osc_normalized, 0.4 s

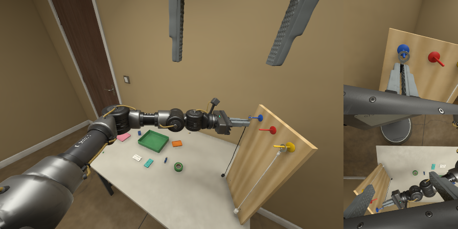R 317 8 1541, 0 0 -100, 0 100 0, 110. L 585 -158 1274, 19 -98 0, -98 -19 0, 6. Base. Head 16 32. Camera 136 25 1552, 81 24 -53, 28 -96 0

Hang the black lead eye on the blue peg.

[0.000, 0.000, 0.000, 0.000, 0.000, 0.000, -1.00, 0.022, -0.101, -0.003, 0.000, 0.000, 0.000, 0.99, 0.000, 0.000, 0.000, 0.000, 0.000]
